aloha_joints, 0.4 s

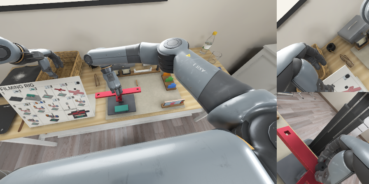R joints 84 12 -86 64 117 -98 -128, 477 52 169, 1 -1 -100, -96 -27 -1, 19, tips 16 28 123, 25 62 124, 6 63 124, -13 41 58. L joints 84 108 -83 118 -95 50 -145, 510 300 358, 0 0 -100, -100 1 0, 49, tips 17 -14 123, 27 -80 125, 6 -80 125, -13 -40 67. Torso joints 724. Base. Head -10 58. Camera 118 -12 704, 52 -9 -85, -17 -98 0
[1.459, 1.880, -1.452, 2.062, -1.652, 0.876, -2.535, 0.52, 0.017, -0.014, 0.123, 0.027, -0.080, 0.125, 0.006, -0.080, 0.125, -0.013, -0.040, 0.067, 1.460, 0.205, -1.500, 1.118, 2.038, -1.717, -2.241, 0.19, 0.016, 0.028, 0.123, 0.025, 0.062, 0.124, 0.006, 0.063, 0.124, -0.013, 0.041, 0.058, 0.724, 0.000, 0.000, 0.000, -0.175, 1.017]

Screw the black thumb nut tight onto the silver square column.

[1.459, 1.881, -1.452, 2.064, -1.652, 0.876, -2.535, 0.52, 0.017, -0.014, 0.123, 0.026, -0.080, 0.125, 0.006, -0.080, 0.125, -0.013, -0.040, 0.067, 1.397, 0.458, -1.462, 1.356, 2.159, -1.320, -1.630, 0.03, 0.019, 0.049, 0.117, 0.024, 0.052, 0.121, 0.006, 0.052, 0.120, -0.013, 0.042, 0.057, 0.724, 0.000, 0.000, 0.000, -0.175, 1.015]
